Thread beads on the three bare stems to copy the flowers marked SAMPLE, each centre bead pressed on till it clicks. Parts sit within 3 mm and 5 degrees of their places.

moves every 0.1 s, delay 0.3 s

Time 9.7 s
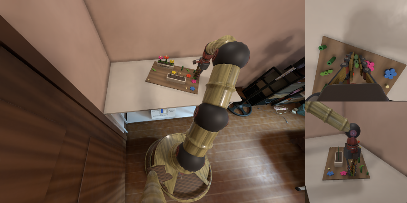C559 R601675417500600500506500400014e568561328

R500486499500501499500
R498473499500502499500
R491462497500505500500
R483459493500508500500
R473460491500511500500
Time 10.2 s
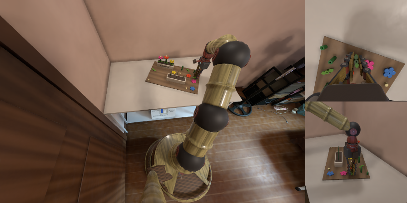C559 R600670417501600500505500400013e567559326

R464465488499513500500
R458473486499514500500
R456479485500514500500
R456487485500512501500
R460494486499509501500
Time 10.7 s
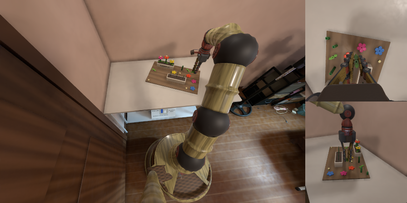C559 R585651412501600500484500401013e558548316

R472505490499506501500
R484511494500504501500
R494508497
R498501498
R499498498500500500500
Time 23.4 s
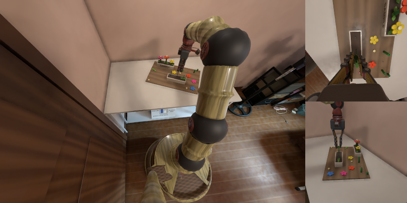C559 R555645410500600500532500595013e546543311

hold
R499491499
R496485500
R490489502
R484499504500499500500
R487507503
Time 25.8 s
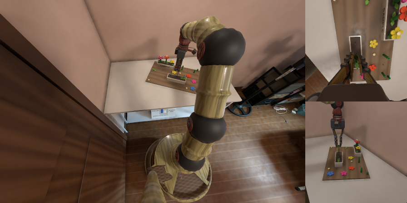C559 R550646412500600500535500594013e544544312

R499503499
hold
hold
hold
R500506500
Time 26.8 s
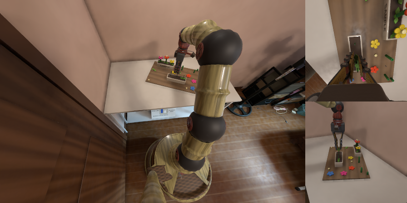C559 R550654412500600500536500593013e544546315

R500517498
R500512498500500500511
R500505499
hold
hold
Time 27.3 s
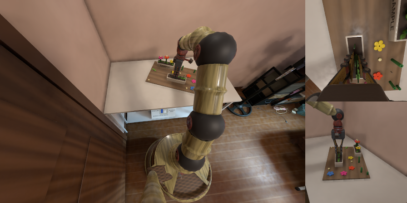C559 R550665412500600500536500593013e544549318

hold
hold
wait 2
R500487499
R500474499
R500461499
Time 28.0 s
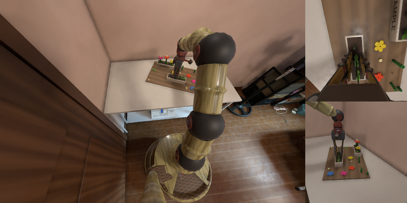C559 R550665412500600500536500593025e544549318

R500456499500500500504
R496454502500501500500
R490457507500502500500
R477470516500504500500
R466486524499507500500
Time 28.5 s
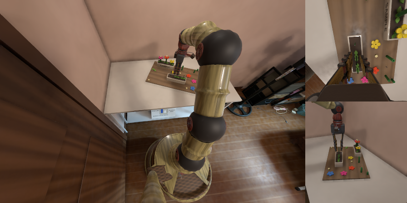C559 R549646413500600500537500593025e544544313

R460500528499508500500
R459506528500509500500
R460510526501510500500
R461512525501510501500
R463518525501510501500
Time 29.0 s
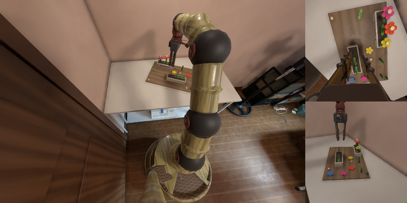C559 R532639425501600499548500588029e537551322

R465523525501510500500
R467528523501510500500
R471532520501509501500
R478535515501508501500
R485535510501506501500
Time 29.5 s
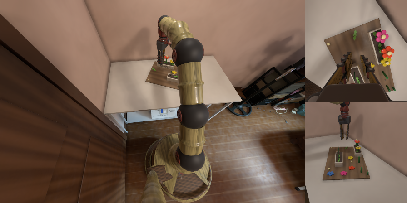C559 R514648438501600500562500578029e528565336

R492530505501504501500
R498522501
R501511499501501500500
hold
hold
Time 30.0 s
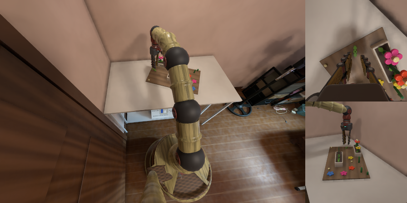C559 R505666444500600500571500571029e524575343

hold
hold
R502499499
hold
hold
hold
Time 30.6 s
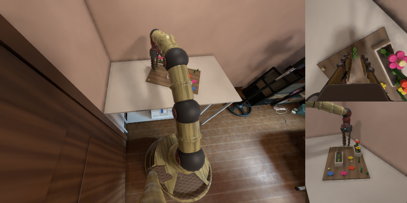C559 R505668445501600500571499570029e524576343

R498493500
R495489502
R495496502
R497506501500499501500
R499506500
R500500499
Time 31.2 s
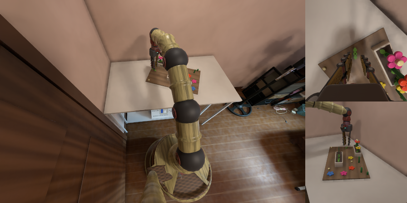C559 R504665445501600500571499570029e523576344

hold
hold
hold
hold
R501506499500500500494
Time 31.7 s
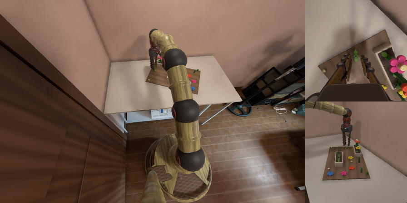C559 R503668445500600500570500571029e523577344

R501514499
R501517499
R501512499
R501505499500501500500
R501500499
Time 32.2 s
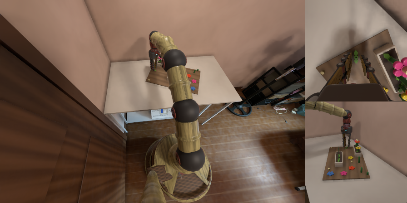C559 R503673446500600500570500571029e523579345

R501498499500500500500
R501498499500500500478
hold
hold
hold
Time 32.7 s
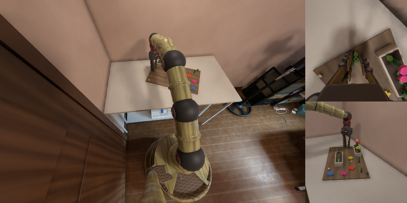C559 R503675446500600500571500570019e522580345

hold
hold
hold
hold
hold
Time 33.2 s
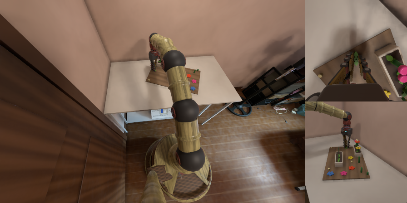C559 R503675446500600500571500570014e522580345

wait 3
R501485498500498500500
R503472496500497500500
R509461492500494500500
R517459486500492500500
R525458481500490500500
R530462476500488500500
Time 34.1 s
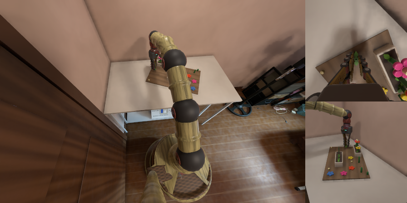C559 R504667445500600500569500573014e524575342

R534469472499486500500
R537474470499486500500
R539480469499487500500
R540485468499488500500
R538493469499489500500
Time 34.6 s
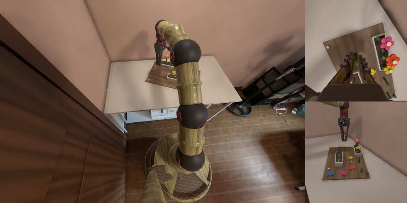C559 R518648433500600501551499586014e532557328

R534500472499491499500
R524509480499494499500
R513513489
R505510495
R501502498500499500500
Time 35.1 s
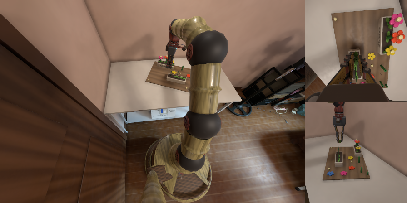C559 R537645418500600501533499595014e539547316

hold
R500497499500500500500
hold
R500499499
R500500499
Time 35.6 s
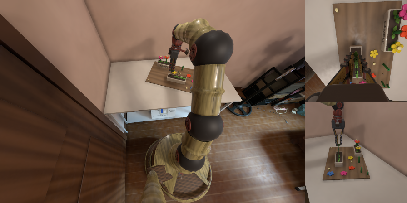C559 R539648416500600500531500595014e540547316

R500501499500501499500
R500502499
R499502500
R500502499
R501502499
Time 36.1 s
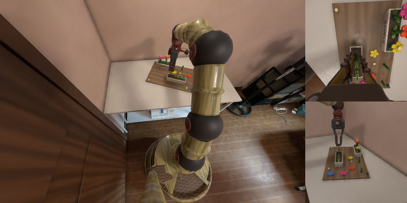C559 R539649416501600500532500595014e540547316

R501502499
R500503499
hold
hold
hold
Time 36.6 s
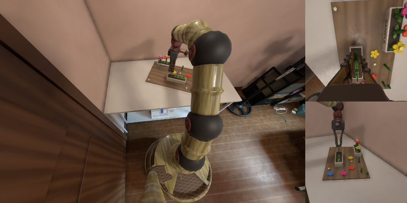C559 R539651416501600500532500595014e540548317

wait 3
R499498499
hold
hold
R500505499
R500511499
R500517499
R500518499
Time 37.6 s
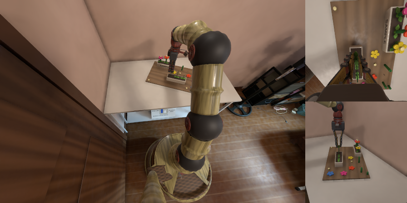C559 R538652416501600500532500595014e539548317

R500518499
R501516499
R501512499
R500508498500500500512
R500503499
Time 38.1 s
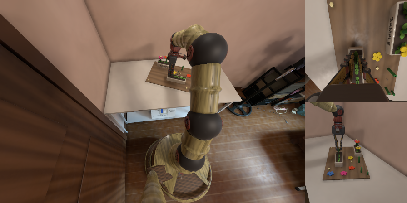C559 R538661416501600499532500595014e540551320

R500500499
hold
hold
hold
hold
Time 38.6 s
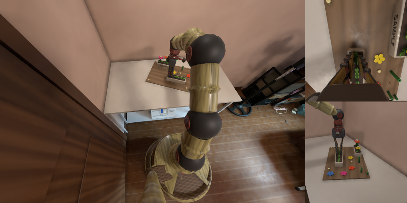C559 R539665416501600499532500595020e540552321

hold
R501486499
R501472499
R501458500501501501500
R504455500501503501500
R520461506501510504500
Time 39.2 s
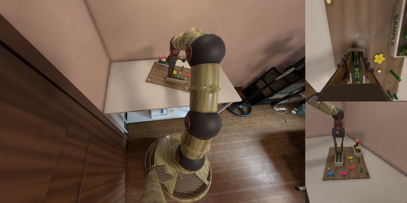C559 R539661416501600500532500595026e540550318

R536474511502518507500
R546487514504523508500
R547495514505525508500
R543499512506526508500
R540501512507526507500
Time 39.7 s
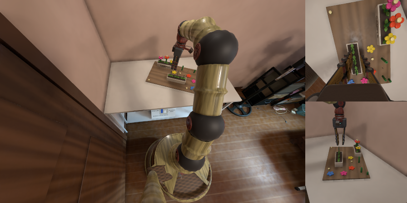C559 R549643419494600504549500587026e547547316

R538502511508526506500
R537504511509526505500
R537506511510526504500
R538509511510526503500
R539513511510526502500
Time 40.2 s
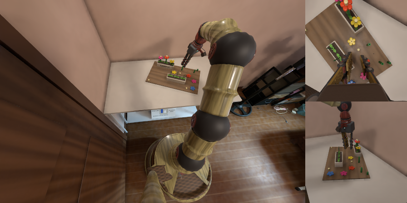C559 R572644426486597521585501553026e557547314

R539517512510526501500
R535523510509524500500
R529528509508520500500
R518526505506514499500
R507521501504508499500
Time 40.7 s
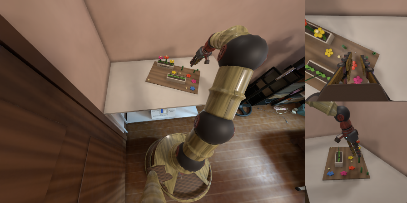C559 R593652433496590543600501508026e563549313

R500511499
R498503499501501499500
R499498499
hold
R499500498500500500495
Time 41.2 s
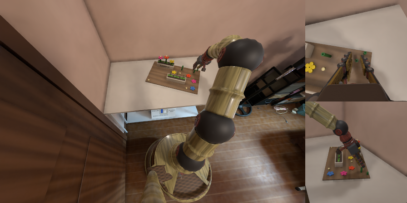C559 R600663435505587549599501489026e564552315

R499506498
R500511498
R500515498500499499500
R500515498
R499512498500500500500
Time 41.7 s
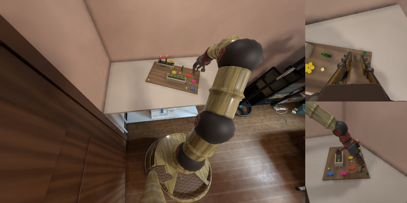C559 R600665435505587549599501489026e564553316

R500507499
R500503499
hold
hold
R499498499500500500479
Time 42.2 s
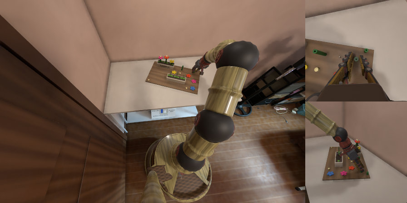C559 R600672435505587549599500489021e565555318

hold
hold
hold
hold
hold
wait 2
